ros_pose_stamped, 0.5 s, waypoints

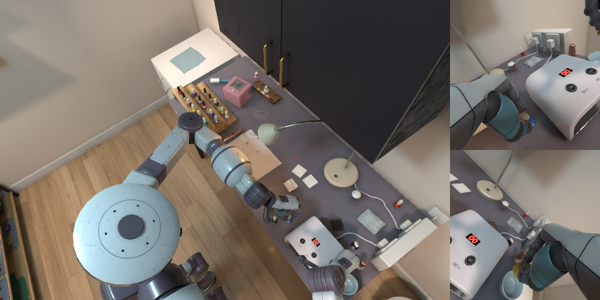R 607 -340 170, 0 -17 -99, 100 8 -1, 0, tips 22 44 153, 25 70 155, 9 55 78. L 604 -55 73, -5 -20 -98, -97 26 0, 0, tips 21 -42 153, 25 -69 155, 9 -54 80. Base. Camera 316 -329 1339, 17 50 -85, 83 -54 -16
right_pose: {position: {x: 0.6070, y: -0.3400, z: 0.1702}, orientation: {x: 0.675, y: 0.733, z: -0.060, w: 0.058}}
right_gripper: {position: 0.0000}
right_thumb: {thumb_x: 0.0221, thumb_y: 0.0441, thumb_z: 0.1527}
right_index: {index_x: 0.0249, index_y: 0.0704, index_z: 0.1546}
right_middle: {middle_x: 0.0090, middle_y: 0.0555, middle_z: 0.0784}
left_pose: {position: {x: 0.6038, y: -0.0553, z: 0.0726}, orientation: {x: 0.605, y: -0.789, z: 0.065, w: 0.083}}
left_gripper: {position: 0.0000}
left_thumb: {thumb_x: 0.0213, thumb_y: -0.0423, thumb_z: 0.1528}
left_index: {index_x: 0.0251, index_y: -0.0690, index_z: 0.1552}
left_middle: {middle_x: 0.0087, middle_y: -0.0539, middle_z: 0.0802}
base: {forward: 0.0000, left: 0.0000, turn_left: 0.000}

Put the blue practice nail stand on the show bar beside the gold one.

right_pose: {position: {x: 0.5895, y: -0.3404, z: 0.1705}, orientation: {x: 0.675, y: 0.733, z: -0.061, w: 0.057}}
right_gripper: {position: 0.0003}
right_thumb: {thumb_x: 0.0245, thumb_y: 0.0550, thumb_z: 0.1497}
right_index: {index_x: 0.0265, index_y: 0.0593, index_z: 0.1504}
right_middle: {middle_x: 0.0090, middle_y: 0.0555, middle_z: 0.0782}
left_pose: {position: {x: 0.5991, y: -0.0560, z: 0.1561}, orientation: {x: 0.604, y: -0.790, z: 0.063, w: 0.084}}
left_gripper: {position: 0.0003}
left_thumb: {thumb_x: 0.0226, thumb_y: -0.0538, thumb_z: 0.1494}
left_index: {index_x: 0.0268, index_y: -0.0569, index_z: 0.1510}
left_middle: {middle_x: 0.0087, middle_y: -0.0546, middle_z: 0.0790}
base: {forward: 0.0001, left: 0.0001, turn_left: 0.000}
